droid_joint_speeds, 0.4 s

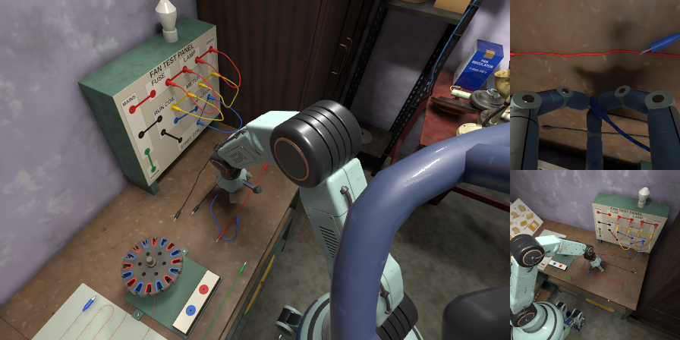R joints 23 23 111 -20 28 -64, 429 -246 70, 10 -27 -96, 54 82 -18, 11, tips 0 -16 132, 12 6 132, -10 5 132. Torso joints 265. Base. Camera 140 236 852, 26 -58 -77, -88 -46 5

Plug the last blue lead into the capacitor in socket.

[0.07, -0.04, 0.26, -0.12, -0.92, -0.99, 1.00, 0.000, 0.000, 0.000, 0.000, 0.000, 0.000, 0.000, 0.000, 0.000, 0.000, 0.000, 0.000, 0.000]
